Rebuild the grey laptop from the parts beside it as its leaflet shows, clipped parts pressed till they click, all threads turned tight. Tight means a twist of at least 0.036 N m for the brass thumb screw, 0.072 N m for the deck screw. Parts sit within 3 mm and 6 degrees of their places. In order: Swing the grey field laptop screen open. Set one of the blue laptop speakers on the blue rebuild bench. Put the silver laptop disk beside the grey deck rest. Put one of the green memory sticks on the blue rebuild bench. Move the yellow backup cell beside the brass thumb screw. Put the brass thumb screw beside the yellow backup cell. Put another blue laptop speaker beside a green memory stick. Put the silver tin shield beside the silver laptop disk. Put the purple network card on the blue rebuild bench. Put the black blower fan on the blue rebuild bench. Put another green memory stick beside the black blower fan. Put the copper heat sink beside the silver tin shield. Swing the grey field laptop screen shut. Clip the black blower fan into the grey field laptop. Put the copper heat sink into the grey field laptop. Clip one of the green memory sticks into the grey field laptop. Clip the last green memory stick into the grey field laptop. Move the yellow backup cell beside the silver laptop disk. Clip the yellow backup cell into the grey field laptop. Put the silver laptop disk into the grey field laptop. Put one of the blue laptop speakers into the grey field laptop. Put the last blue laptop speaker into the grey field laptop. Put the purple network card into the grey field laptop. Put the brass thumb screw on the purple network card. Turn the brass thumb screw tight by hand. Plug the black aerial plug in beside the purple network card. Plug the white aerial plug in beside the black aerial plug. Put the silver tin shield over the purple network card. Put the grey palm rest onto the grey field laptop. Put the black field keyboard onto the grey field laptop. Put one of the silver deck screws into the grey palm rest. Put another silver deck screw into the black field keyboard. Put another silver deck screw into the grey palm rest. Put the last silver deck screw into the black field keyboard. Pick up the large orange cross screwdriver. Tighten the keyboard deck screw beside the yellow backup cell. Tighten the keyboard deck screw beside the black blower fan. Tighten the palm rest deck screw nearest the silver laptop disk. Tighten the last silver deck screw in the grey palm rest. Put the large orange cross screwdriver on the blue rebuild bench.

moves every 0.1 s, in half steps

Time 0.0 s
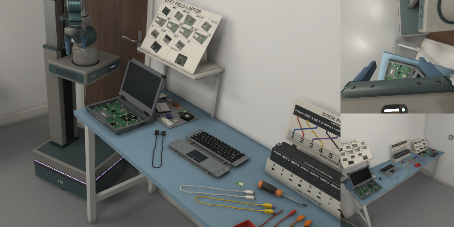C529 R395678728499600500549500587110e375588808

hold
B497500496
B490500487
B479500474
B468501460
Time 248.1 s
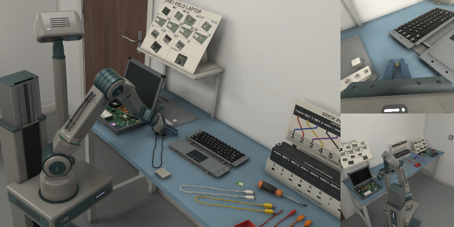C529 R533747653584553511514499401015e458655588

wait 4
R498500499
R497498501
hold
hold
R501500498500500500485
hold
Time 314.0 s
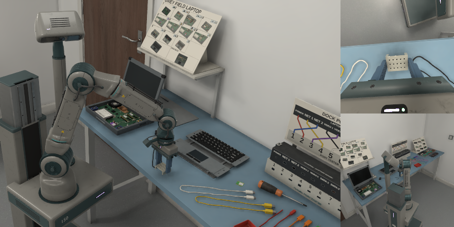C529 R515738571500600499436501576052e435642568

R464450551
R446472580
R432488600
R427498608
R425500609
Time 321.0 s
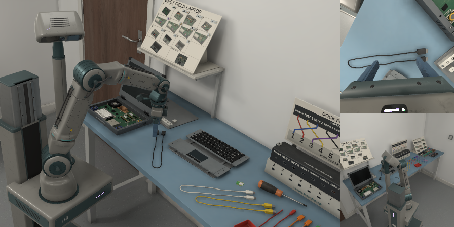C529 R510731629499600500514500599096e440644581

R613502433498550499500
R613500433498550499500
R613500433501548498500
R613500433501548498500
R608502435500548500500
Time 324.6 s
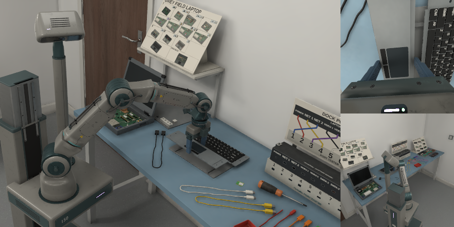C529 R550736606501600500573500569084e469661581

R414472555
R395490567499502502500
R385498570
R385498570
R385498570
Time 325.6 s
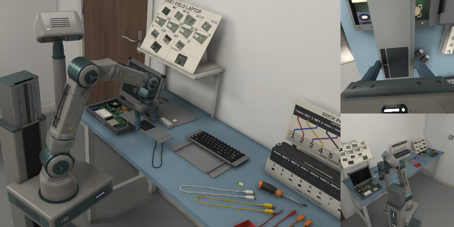C529 R492733644501600500575500566084e434643586

R385498570
R385498570
R386498571499500502500
R386498571499502502500
R387500570
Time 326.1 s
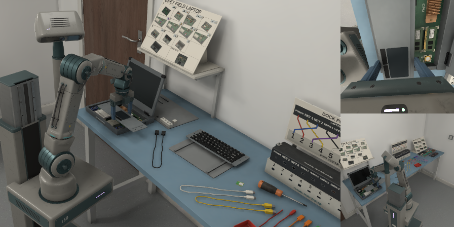C529 R461733663500600499576500566084e426642589

R392502565
R412510554
R437518538
R468520521
R489518508
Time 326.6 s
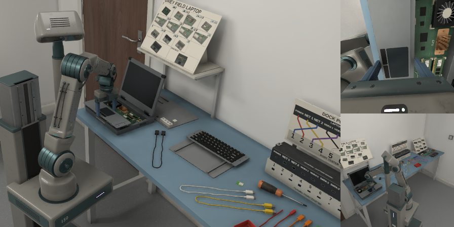C529 R444737674500600500575500566084e425644595

R499510502
hold
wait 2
R499502502
R501506503501502498500
R503510504
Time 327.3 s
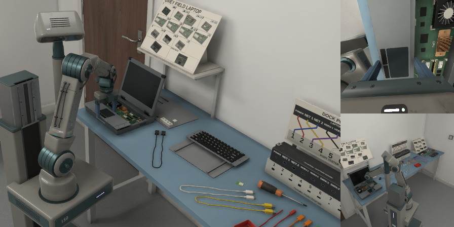C529 R444739675501600500576499565084e425644596

R503512504501500498500
R501512503
R500508500
R501504498
R500504500
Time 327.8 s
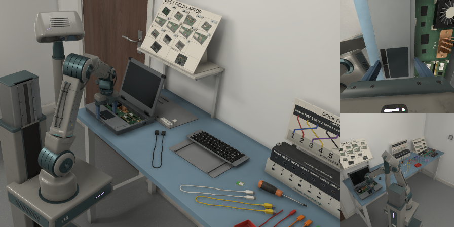C529 R444742675501600500576499565084e426644597

R500502500
hold
hold
R500498500498500499508
R498498499500500500510
R498500499500500500507
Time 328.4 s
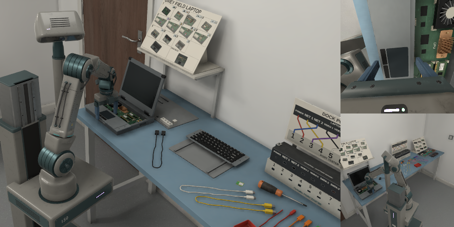C529 R444742675501600500576499565094e426644597

R501498498
R500490500
R500478500
R498448499
R500422500
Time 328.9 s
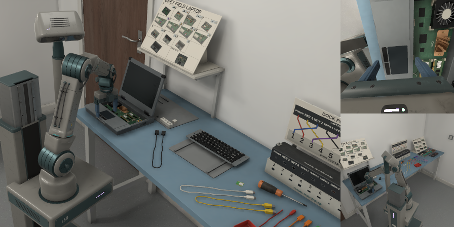C529 R444736675501600500576499565091e425644595

R500422500
R500440500
R498468499
R498488499
hold
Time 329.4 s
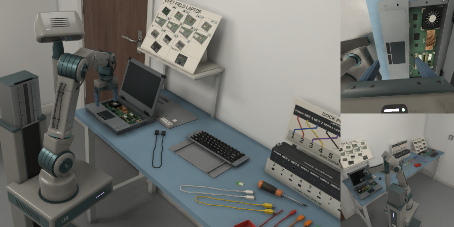C529 R444723675502600500576499565091e422642592

hold
B501500500
B509500501
B523500502
B538500502
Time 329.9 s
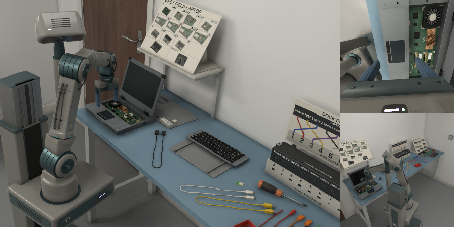C529 R446723673502600500575499566091e426642590

B550500501
B555500502
B554500503
B547500503
B536500503
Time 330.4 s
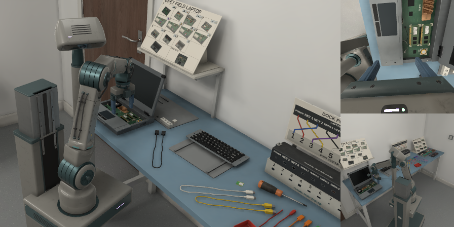C529 R468723658501600500574499567091e447642575

B520500502
hold
hold
hold
hold
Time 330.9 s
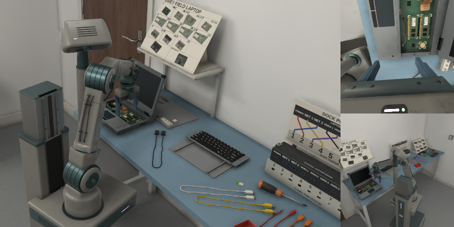C529 R471723655501600500574499567091e451642572

hold
R500496500 B500500500
R500488500e500490500
R500478500e500476500
R498466499e500464500
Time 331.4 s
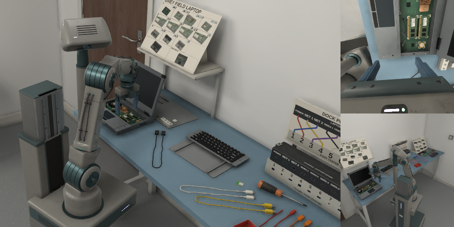C529 R471721655502600500574499567091e451640572

R498456499e500458500
R500446500e499456497
R500448500e498456499
R501456498e500458500
R500458500e500458500
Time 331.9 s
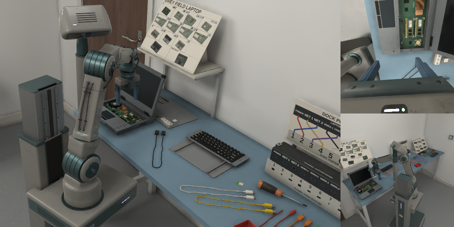C529 R471708655501600500574499567091e451628571

R500458500e500458500
R500458500e500458500
R500460500e500458500
R500460500e500458500
R500458500e500458500
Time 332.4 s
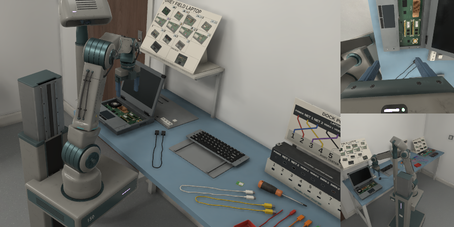C529 R471697655501600500574499567091e451617571

R500458500e500458500
R500458500e500458500
R498460499e500458500
R499458497e500458500
R501458498e500458500
